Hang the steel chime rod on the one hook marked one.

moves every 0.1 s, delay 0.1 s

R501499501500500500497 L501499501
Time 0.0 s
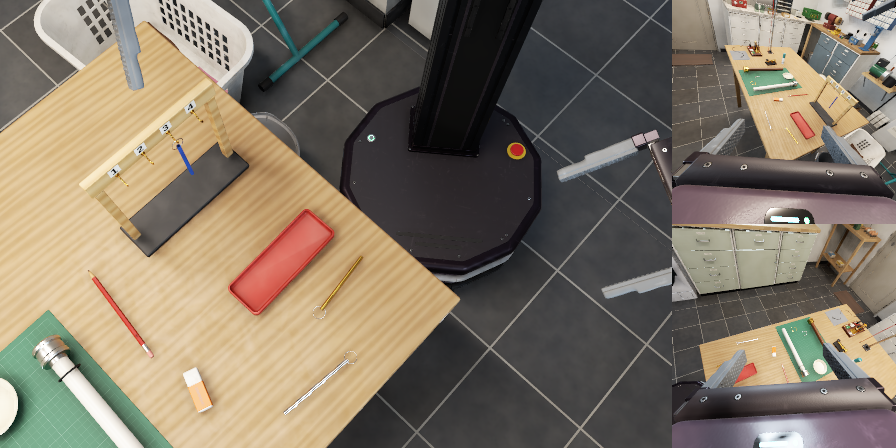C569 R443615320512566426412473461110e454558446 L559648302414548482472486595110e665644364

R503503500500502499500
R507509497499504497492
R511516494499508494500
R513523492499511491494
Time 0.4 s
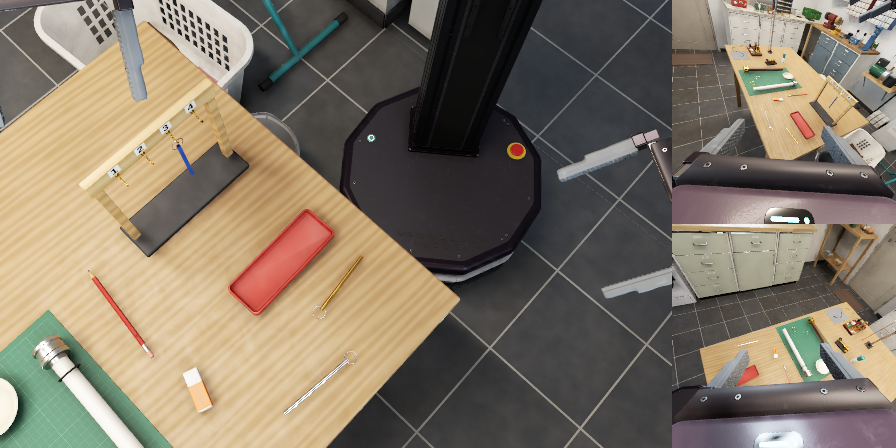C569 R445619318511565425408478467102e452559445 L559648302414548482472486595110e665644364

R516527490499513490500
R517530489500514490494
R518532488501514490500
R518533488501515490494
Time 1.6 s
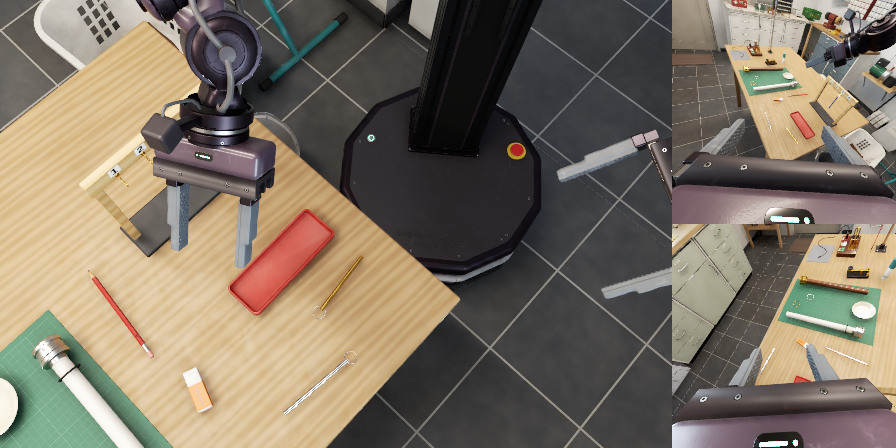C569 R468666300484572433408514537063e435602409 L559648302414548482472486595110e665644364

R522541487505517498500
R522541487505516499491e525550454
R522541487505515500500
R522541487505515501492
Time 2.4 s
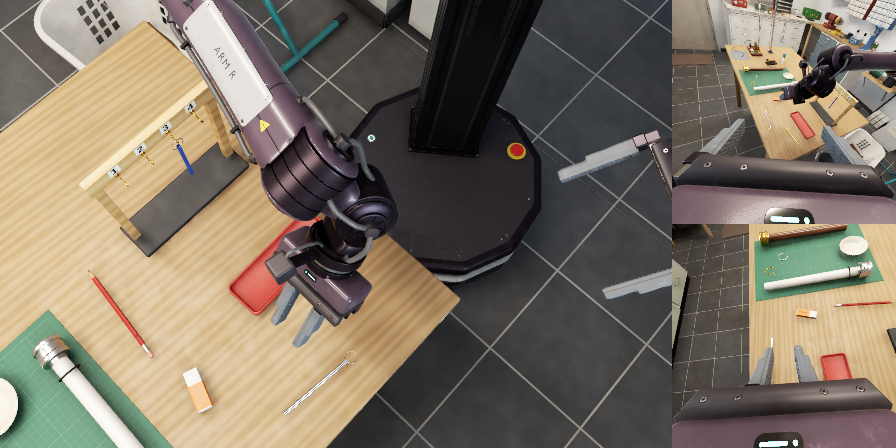C569 R486705287458579457433505574029e460638375 L559648302414548482472486595110e665644364

R519542488500506505500
R517543488499503506500
R514542489497501506500
R510539491496499505500
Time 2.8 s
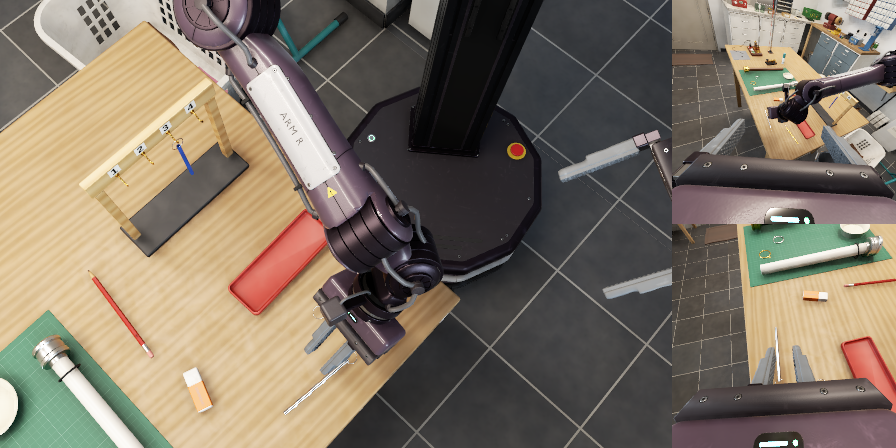C569 R494722282449576460438500579024e471641366 L559648302414548482472486595110e665644364

R506531494497498503500
R502521497498498501500
R500512500
hold
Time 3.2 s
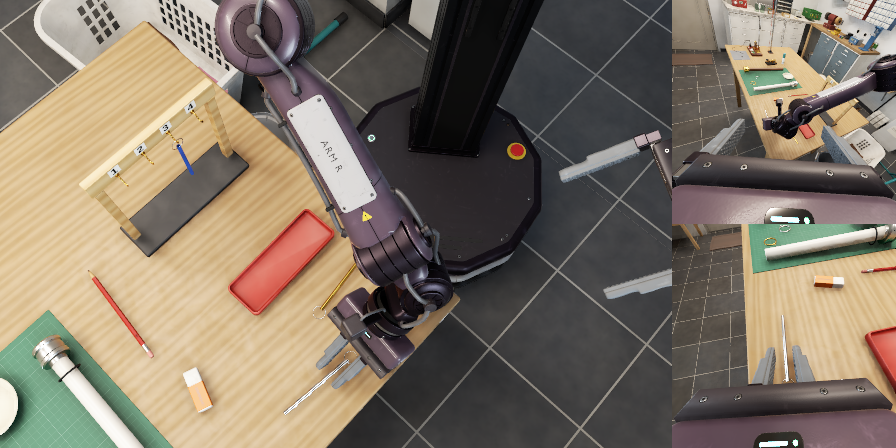C569 R496735279446572456437500578024e482642360 L560648302414548482472486595110e665644364

hold
hold
hold
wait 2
R499499502
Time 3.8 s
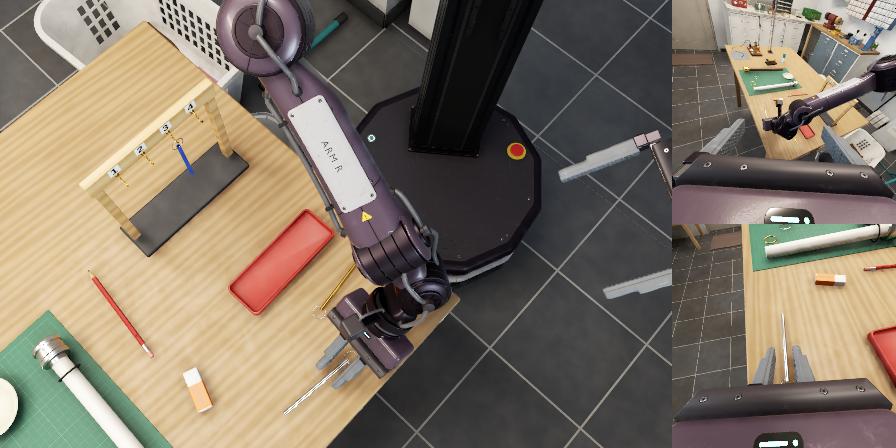C569 R496735279446572456437500577024e481642360 L559648302414548482472486595110e665644364

hold
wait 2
R500500502
R500502502
R499504501500500501500
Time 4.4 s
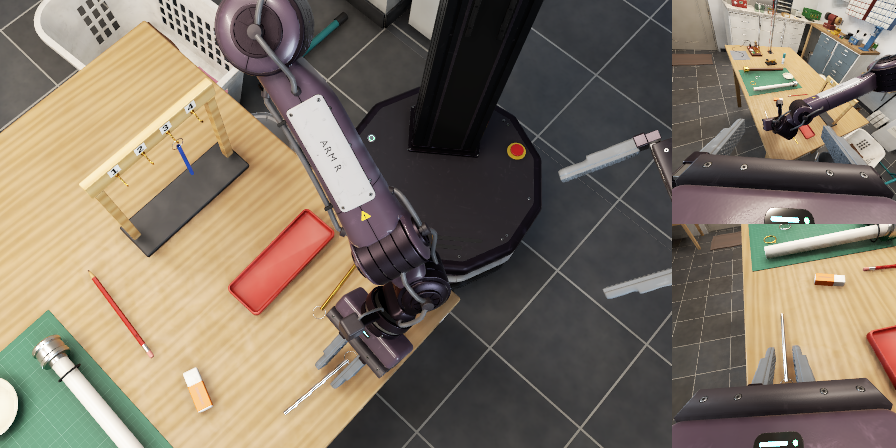C569 R496735280446572456437500577024e481642360 L559648302414548482472486595110e665644364

R499505501
R500504501
R500504502
R500504502
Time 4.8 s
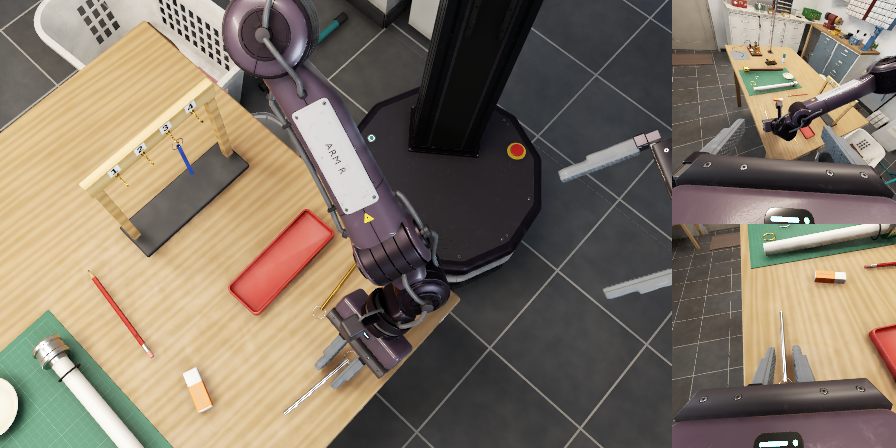C569 R496737279446571456437499577024e483643360 L559648302414548482472486595110e665644364

R500505501
R499505501
R499504501
R500499501
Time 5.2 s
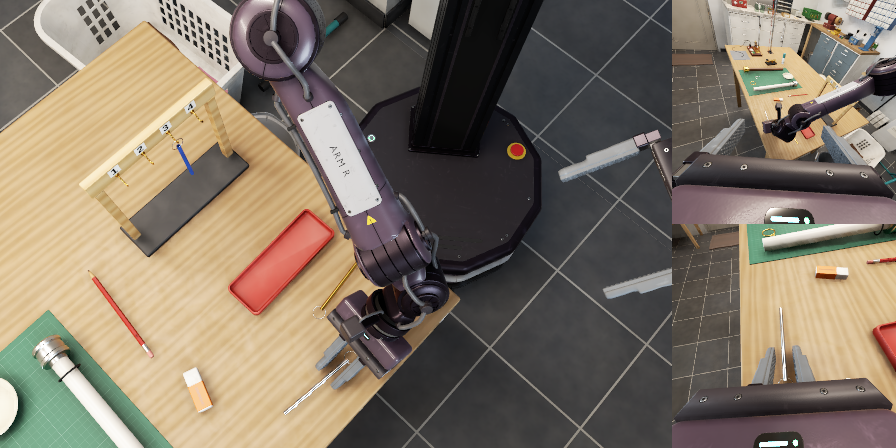C569 R496739280446571456437500577024e485643360 L560648302414548482472486595110e665644364

hold
hold
hold
hold
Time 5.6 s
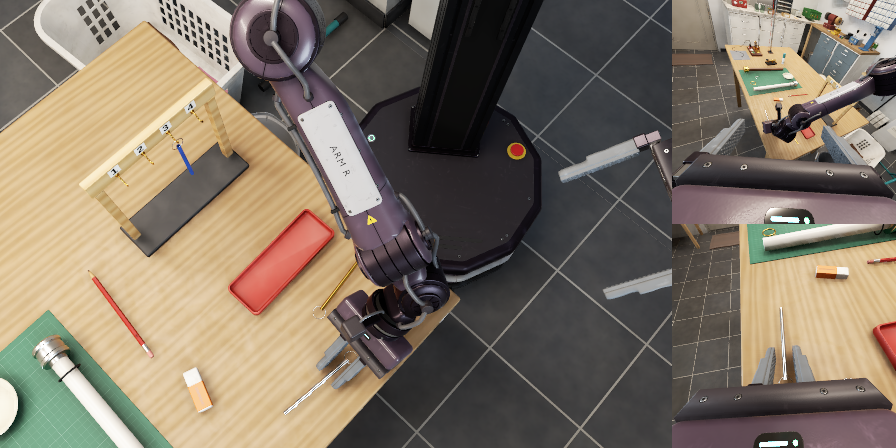C569 R496739280446571456437499577024e485643360 L559648302414548482472486595110e665644364

hold
R499499501500500500476
hold
hold
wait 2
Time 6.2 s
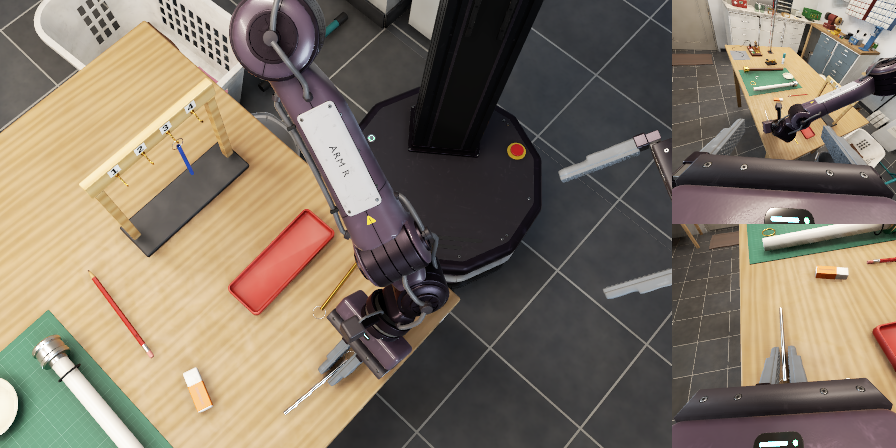C569 R496739280446572456437499577005e484643360 L559648302414548482472486595110e665644364

hold
hold
R500497501
R500493501
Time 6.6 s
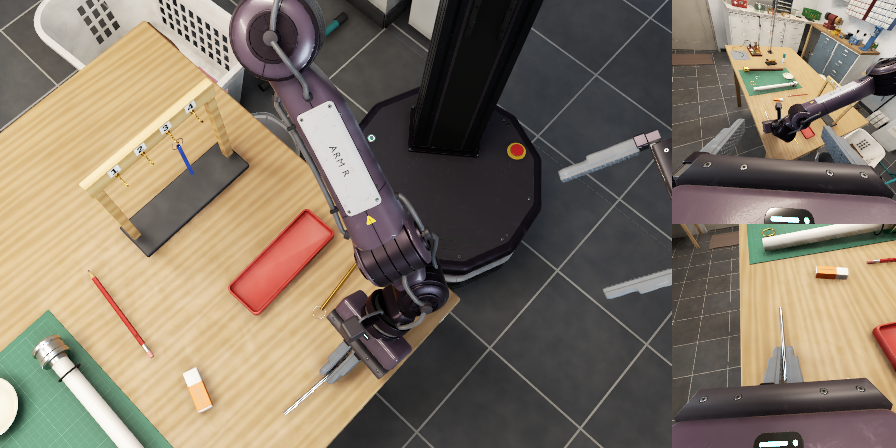C569 R496739280446572456437499577004e484643360 L559648302414548482472486595110e665644364

R499486501
R499481501
R500478501
R500477501
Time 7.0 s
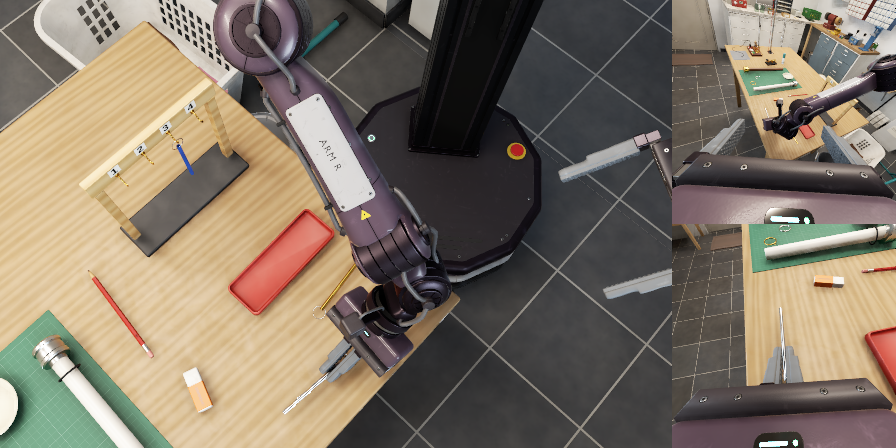C569 R496732280446572456436500577004e479641361 L559648302414548482472486595110e665644364

R499483501
hold
R500498501
R500499501
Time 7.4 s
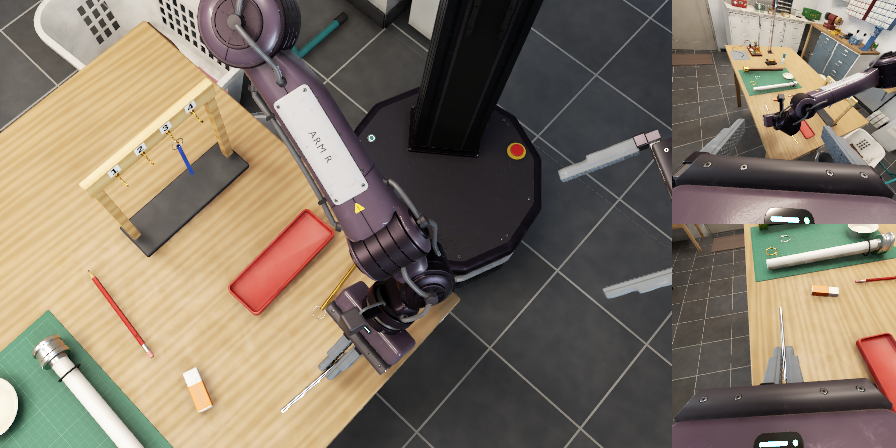C569 R496727280446572456437499577004e477641361 L559648302414548482472486595110e665644364

hold
R498497502500498500500
R497494502500495501500
R495490502501491503500
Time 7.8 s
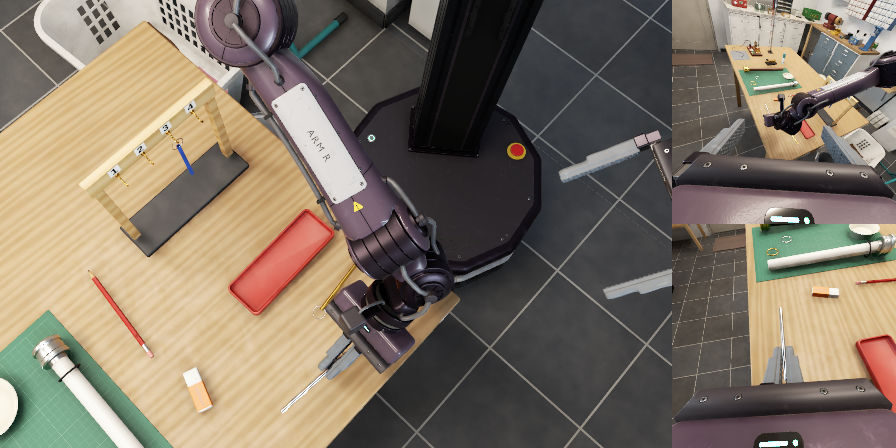C569 R495726280447571454434499575004e475639362 L559648302414548482472486595110e665644364

R492487503502487504500
R490485504503485505500
R488483505503484505500
R486482507504484505500
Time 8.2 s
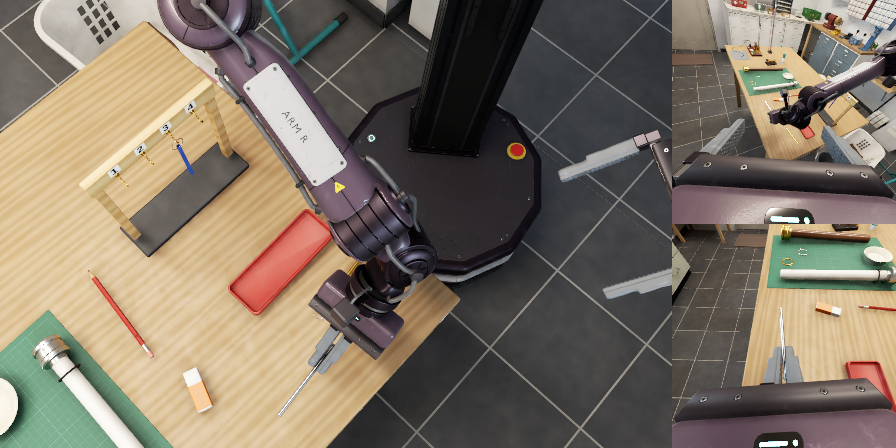C569 R491720281453570446419491558004e465631363 L559648302414548482472486595110e665644364

R484482509505485506500
R482482510505485506500
R481482511506485506500
R478481512507485506500
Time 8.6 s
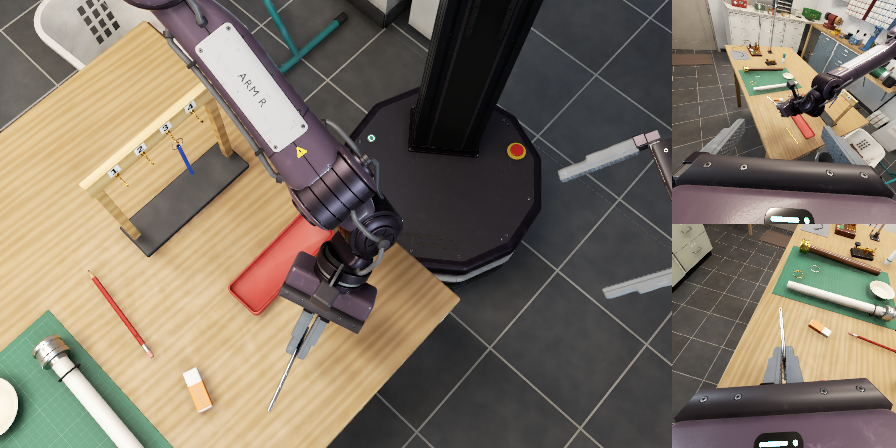C569 R483712286460571441409479536004e454619367 L559648302414548482472486595110e665644364

R476481513507485506500
R475482514508486506500
R473482516508486506500
R472482517509486506500
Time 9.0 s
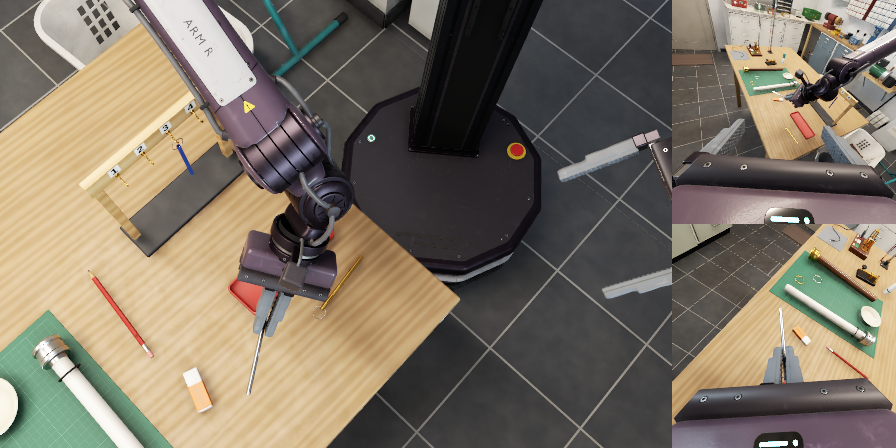C569 R474705291466574442406469515004e446611373 L559648302414548482472486595110e665644364

R471483518509487506500
R470484519510487506500
R469484519510487506500
R469485519510487505500
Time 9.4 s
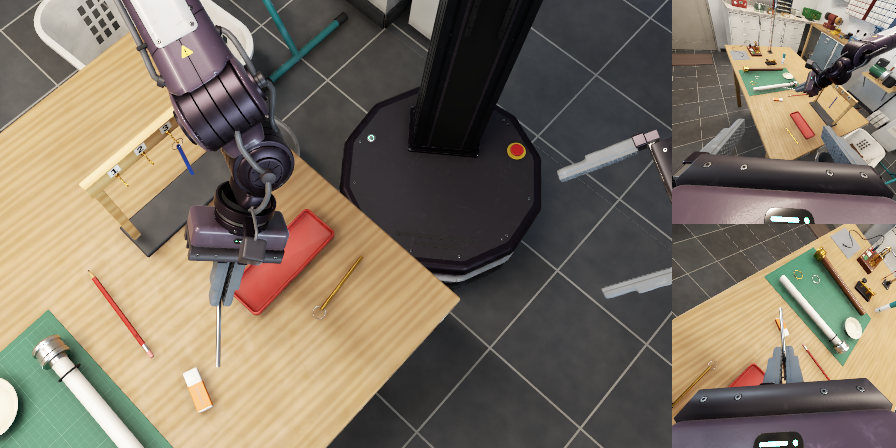C569 R459697300472580447410459486004e437600390 L559648302414548482472486595110e665644364

R469486520510487505500
R469487521510487505500
R469488521511487505500
R470490521511487505500
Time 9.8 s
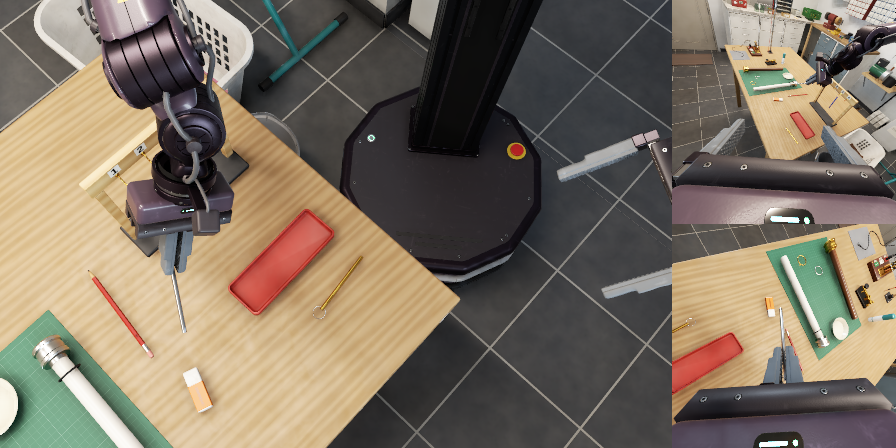C569 R445691310476586456418457461004e435597403 L559648302414548482472486595110e665644364

R471491520510487504500
R474493519509488504500
R477494517508488504500
R482496514507490504500
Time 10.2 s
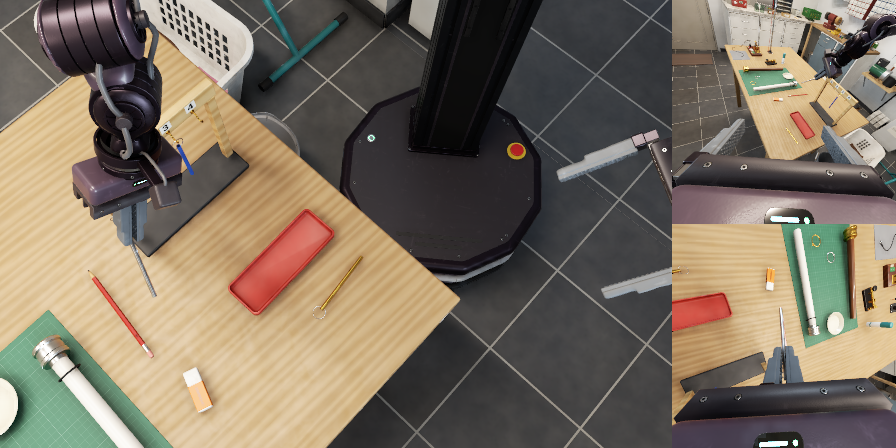C569 R434689317479590463429460443004e434596410 L559648302414548482472486595110e665644364

R489497510505494503500
R495498505502497501500
hold
hold
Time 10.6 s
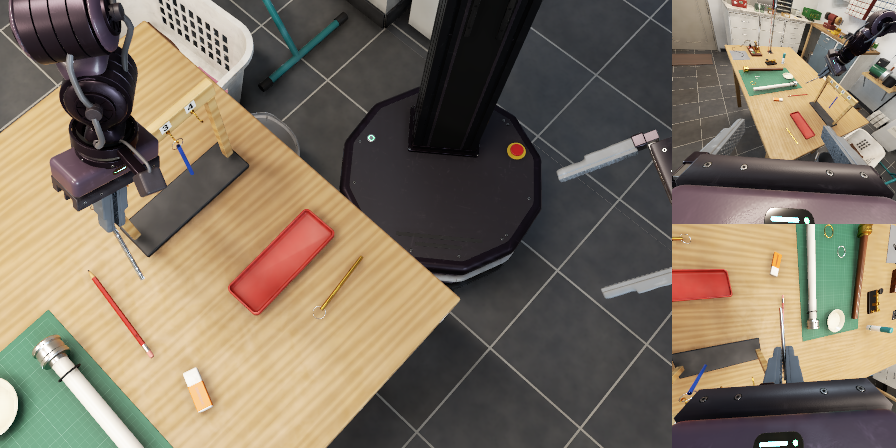C569 R429688321479592467435462434004e434595413 L559648302414548482472486595110e665644364

R501499502
hold
R501499501
R502499503501500500500
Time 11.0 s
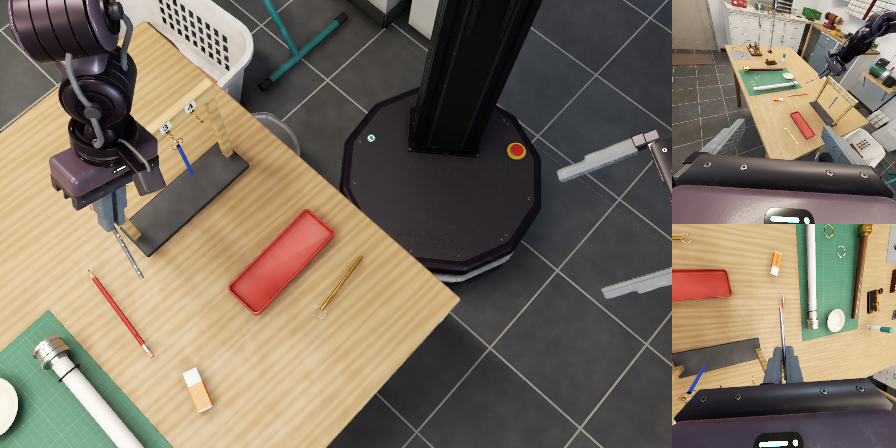C569 R429688321479592467435462434004e434595413 L559648302414548482472486595110e665644364

R505500511503499499500
R509501519505498497500
R510502524506498495500
R510503523506499495500
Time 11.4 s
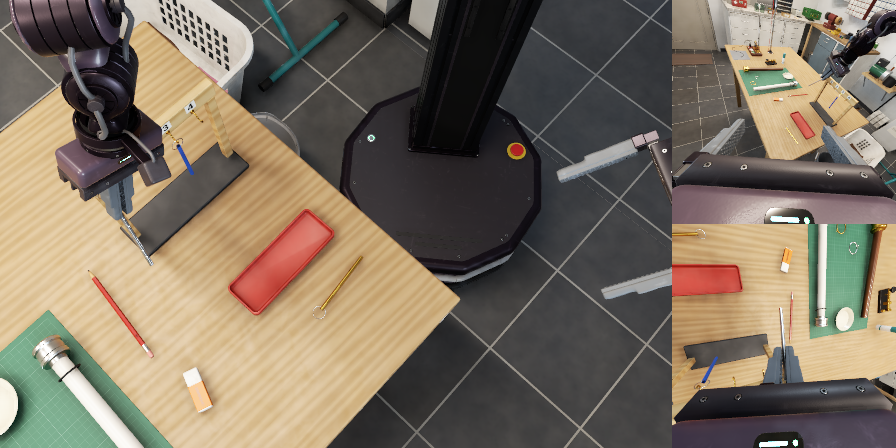C569 R432689328484595472435469431004e435595416 L559648302414548482472486595110e665644364

R508504517505499497500
R506505509503499498500
R505507503502499499500
R504507499
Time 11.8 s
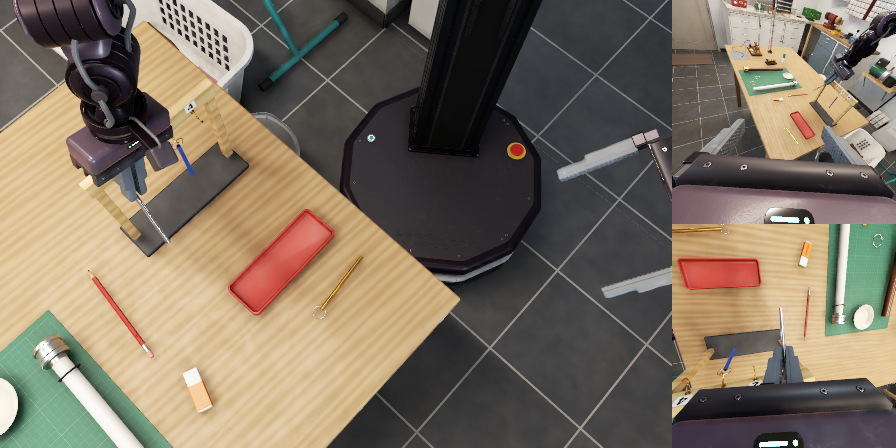C569 R435692332488597478435475428004e435595416 L559648302414548482472486595110e665644364

R504505497502500501500
R505504498503500502500
R504503499503499503500
R503503500504499504500
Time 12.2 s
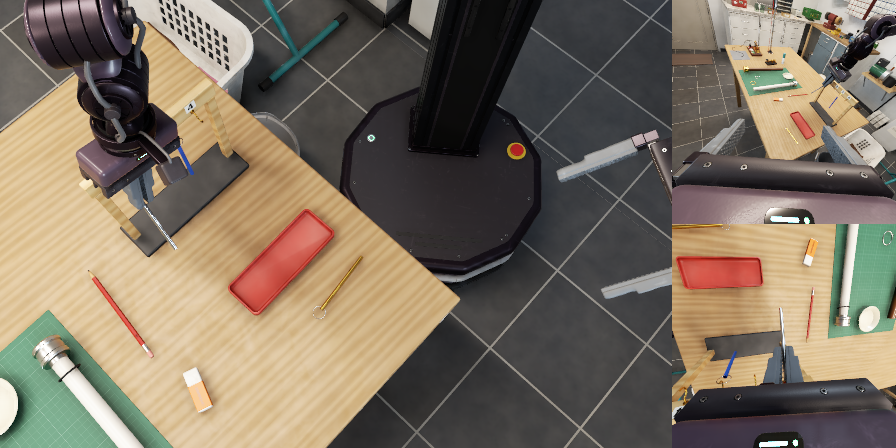C569 R436694331486597481436477427004e434595412 L559648302414548482472486595110e665644364

R503504501507499506500
R503506501510498508500e503500464
R502508501513498509500
R500508501513498511500
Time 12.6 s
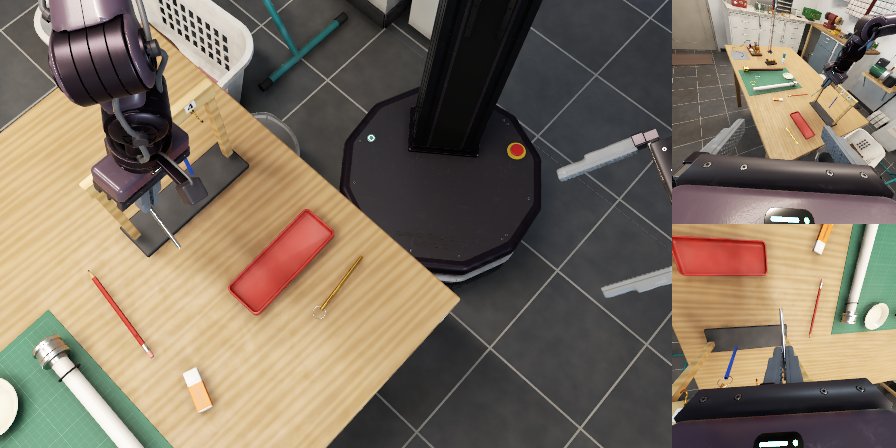C569 R437697331478597493440480423004e435596402 L559648302414548482472486595110e665644364

R500509504513497511500
R499507505513497512500
R497507506513497512500
R496507507513496512500
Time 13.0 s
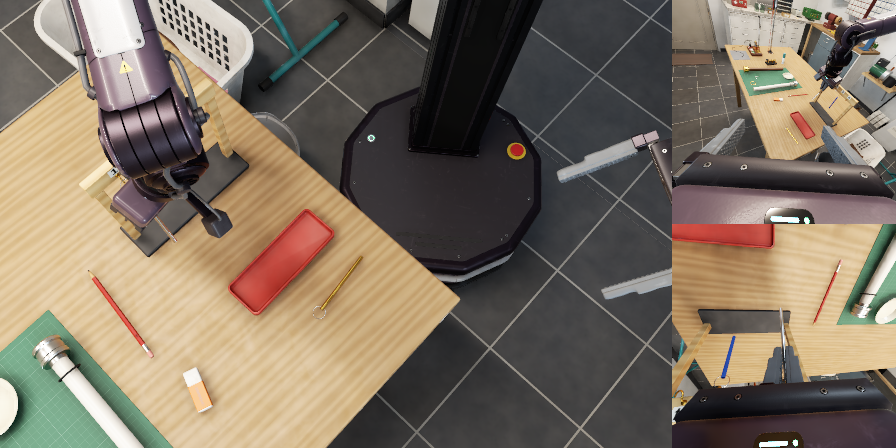C569 R436702332459590514447489416004e441598380 L559648302414548482472486595110e665644364

R495507507512495512500e522505462
R495507507511495511500e522503466
R494505507510496511500e521508472
R494504508509497510500e520509476
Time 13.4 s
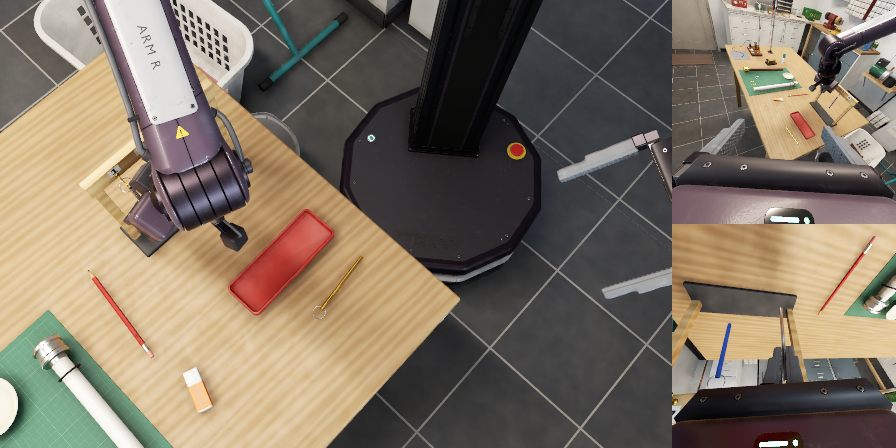C569 R433705335443578526454496411004e449601366 L559648302414548482472486595110e665644364

R495503506506497507500e515506483
R497501503504498504500e511503488
hold
hold
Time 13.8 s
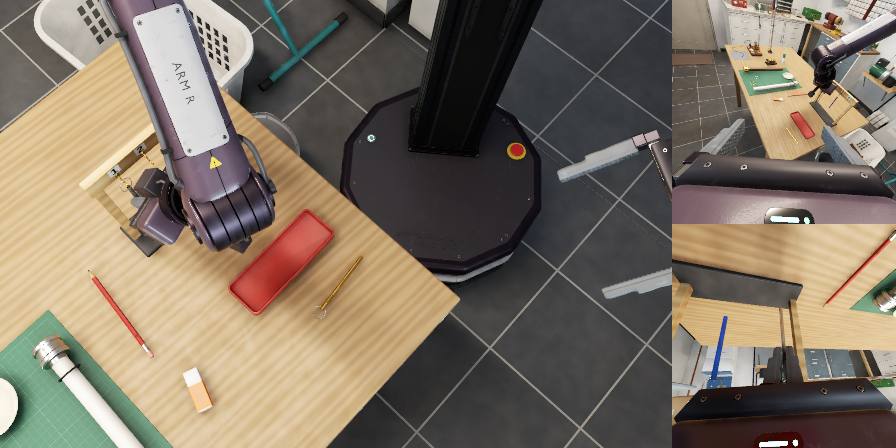C569 R431706336437572529457499410004e454602361 L559648302414548482472486595110e665645364

R500499502
hold
R501499501
hold
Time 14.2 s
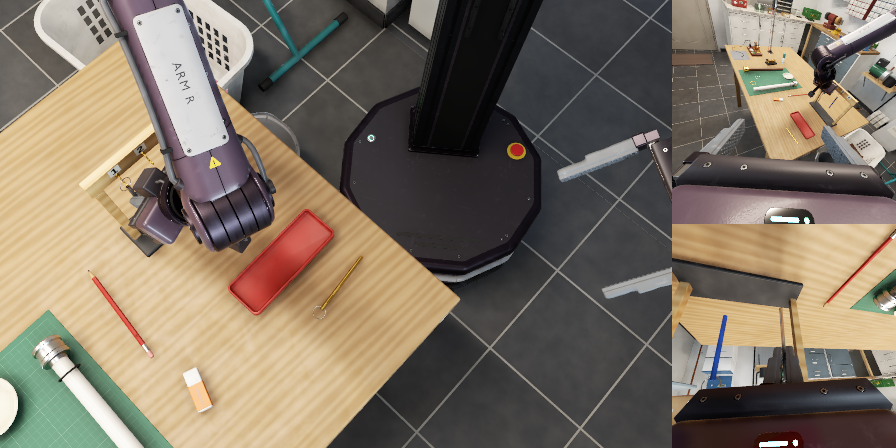C569 R431706337437572529457499410004e453602361 L559648302414548482472486595110e665645364

hold
hold
hold
R500499501500500500521
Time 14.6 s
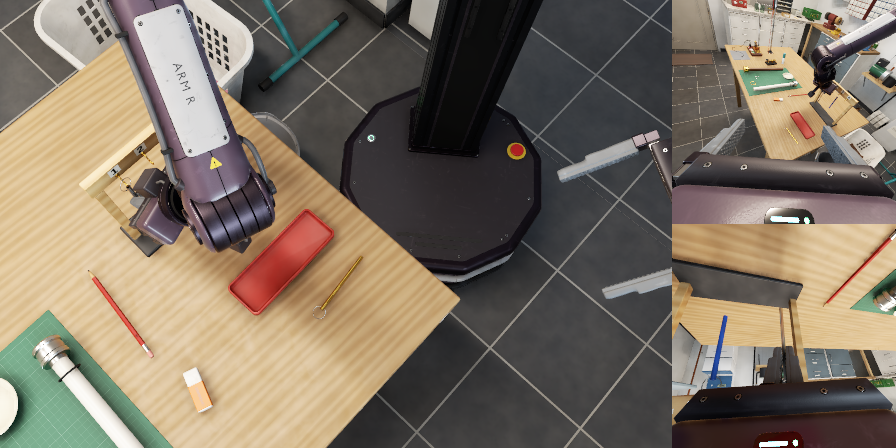C569 R431706336437572529457499410004e453602361 L559648302414548482472486595110e665645364

hold
hold
hold
hold
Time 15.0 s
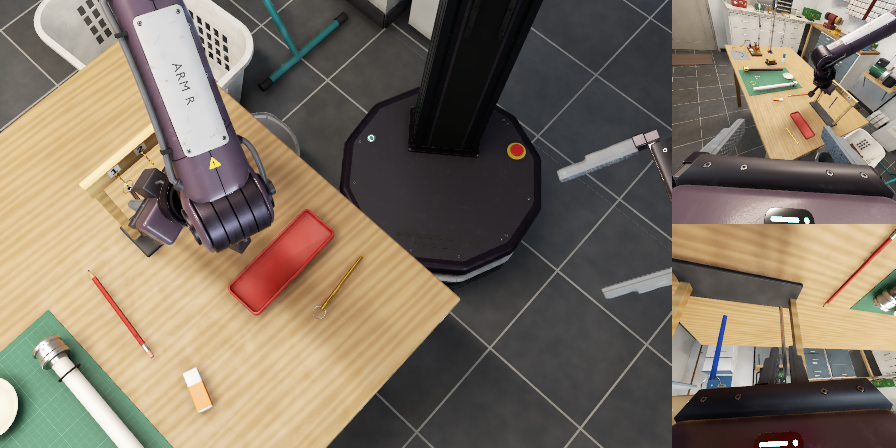C569 R431706336437572529457499410020e453602361 L559648302414548482472486595110e665645364

hold
R501499501
R507498498498498500500
R515495494495496499514
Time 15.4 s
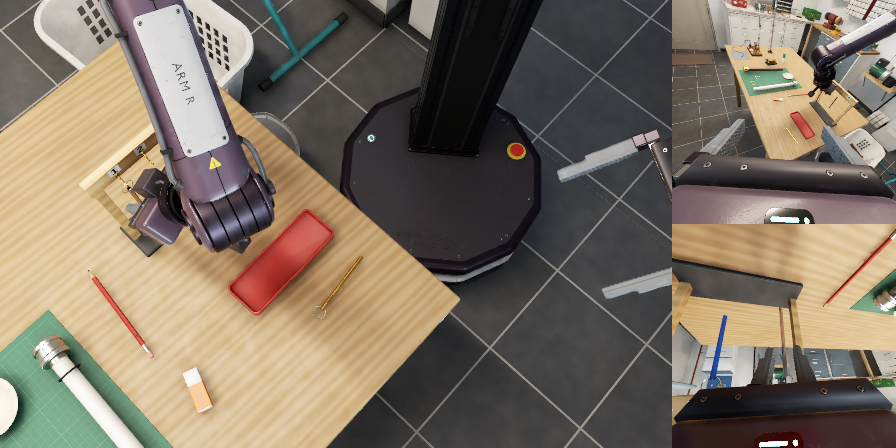C569 R432706336437573528458498409025e453602361 L559648302414548482472486595110e665645364

R523490492492494499500
R528486491490492499529
R528484492489491498500
R526484494489491498533
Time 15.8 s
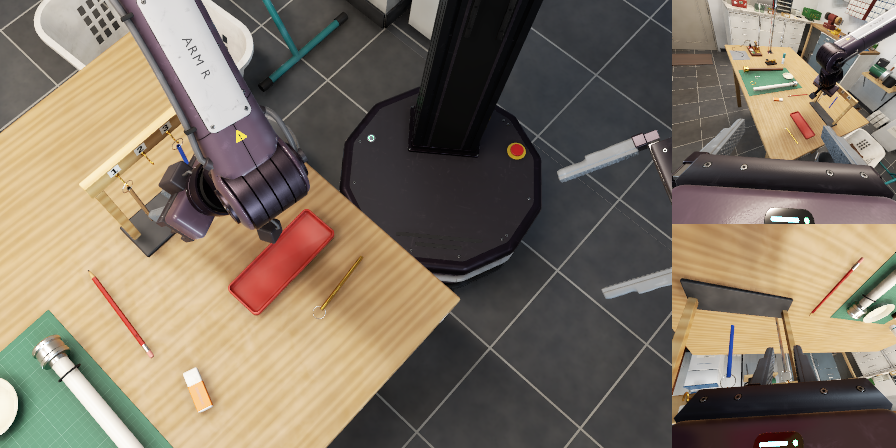C569 R443701331437577509469486406041e451598364 L559648302414548482472486595110e665645364

R520487496491493499500
R514491497494496499500
R507495498497498499500
hold
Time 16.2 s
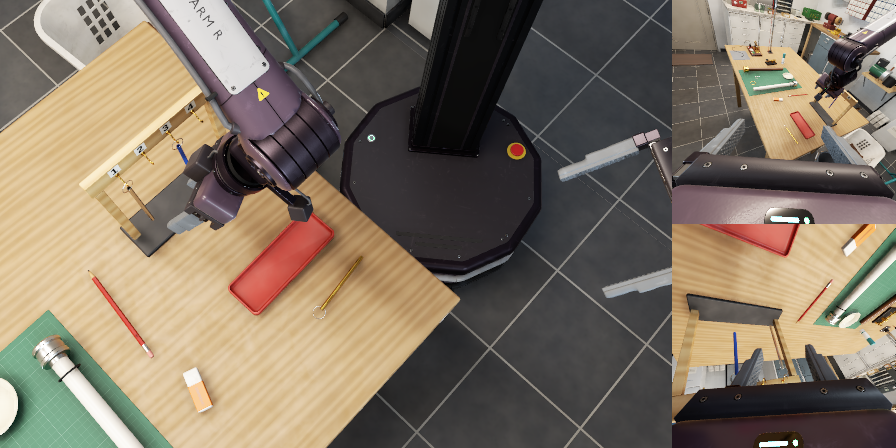C569 R449697329437578497475477406060e449596366 L559648302414548482472486595110e665645364

R501499501
hold
hold
hold
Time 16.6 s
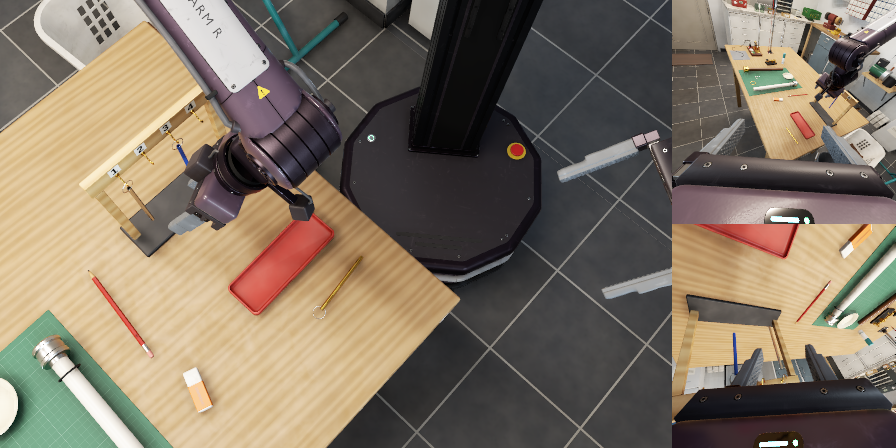C569 R450696329438578497475477406060e449595366 L559648302414548482472486595110e665645364

hold
hold
hold
hold
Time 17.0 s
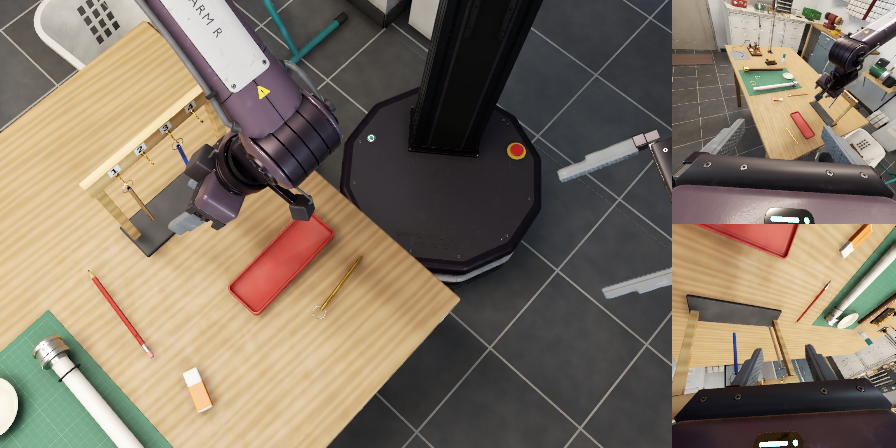C569 R450696329438578497475477406060e449595366 L559648302414548482472486595110e665645364

done
